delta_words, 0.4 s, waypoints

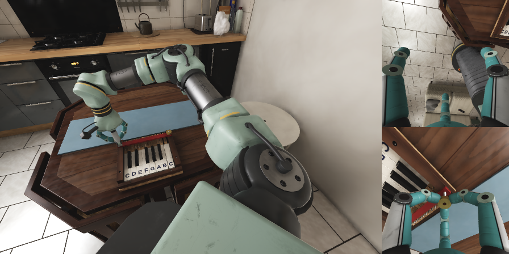R -299 462 410, 0 100 0, -58 0 81, 19, tips 0 -19 132, 15 7 131, -15 7 132. L -489 212 81, 0 100 0, 56 0 83, 142, tips 0 82 147, 71 -41 147, -71 -41 147. Base. Head -56 43. Camera 1293, 0 68 73, 100 0 0

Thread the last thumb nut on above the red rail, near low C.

R down 5 near 1 ccw 25 close 15t500506497i494495496m508496495 B500500500
